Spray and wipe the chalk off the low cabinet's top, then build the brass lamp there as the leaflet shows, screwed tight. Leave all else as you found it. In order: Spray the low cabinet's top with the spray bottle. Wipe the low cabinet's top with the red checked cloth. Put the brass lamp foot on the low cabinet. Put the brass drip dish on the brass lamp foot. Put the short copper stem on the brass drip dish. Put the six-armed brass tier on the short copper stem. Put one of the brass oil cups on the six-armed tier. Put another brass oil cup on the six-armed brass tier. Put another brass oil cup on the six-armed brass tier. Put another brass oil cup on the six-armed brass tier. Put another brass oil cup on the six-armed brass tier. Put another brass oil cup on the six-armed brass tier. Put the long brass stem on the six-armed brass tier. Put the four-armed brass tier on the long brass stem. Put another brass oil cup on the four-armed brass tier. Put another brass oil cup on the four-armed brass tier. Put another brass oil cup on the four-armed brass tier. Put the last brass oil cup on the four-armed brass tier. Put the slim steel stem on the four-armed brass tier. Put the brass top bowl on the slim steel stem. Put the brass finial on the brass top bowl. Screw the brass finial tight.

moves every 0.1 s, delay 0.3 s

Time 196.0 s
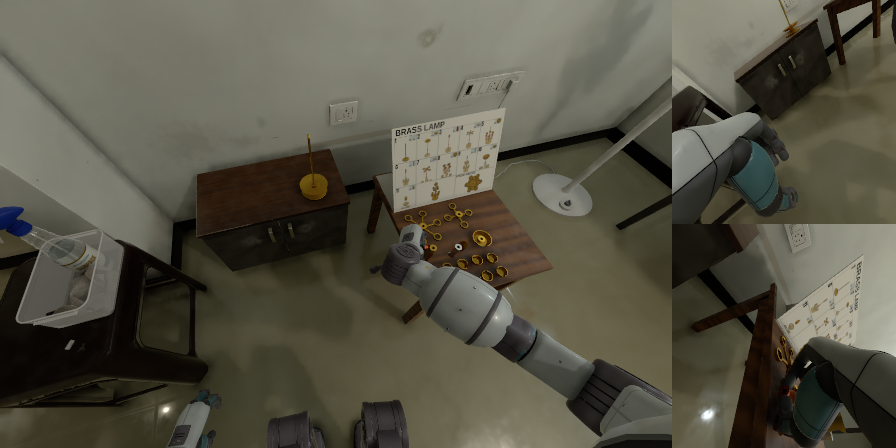C558 R574703351562579506510485598004t524541633i526576635m508554583e619636243 L413724233500600500512500401046t521475653i530409654m506409654e428605114 E493558

Rm500501498
Ri500495498m500501498
Rt500505499
Ri501495498
Rt501505498
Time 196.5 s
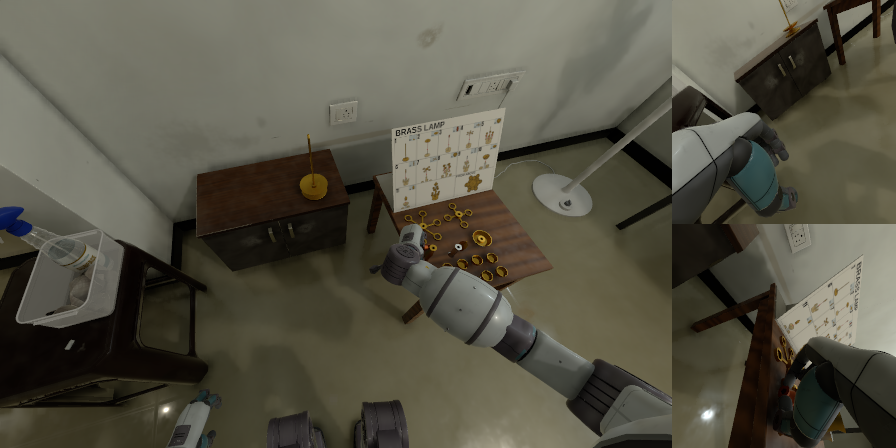C558 R574703351562579506510484598005t524541633i527576635m508555579e619636243 L413724233500600500512500401046t521475653i530409654m506409654e428605114 E493558

hold
hold
R498500501
R496500501t501505498i501494497
R494500501
R494500500t501506498
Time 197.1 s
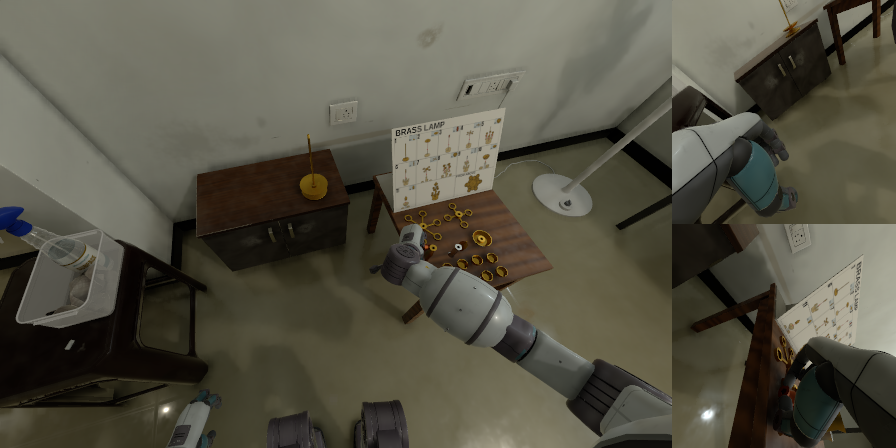C558 R574703351562579506510485598005t524541633i527576635m508556578e619636243 L413724233500600500512500401046t521475653i530409654m506409654e428605114 E493558

R494500500
R494500500t501504498i501496498
Rt500501499i500498499
Rt500499500i500501500
hold
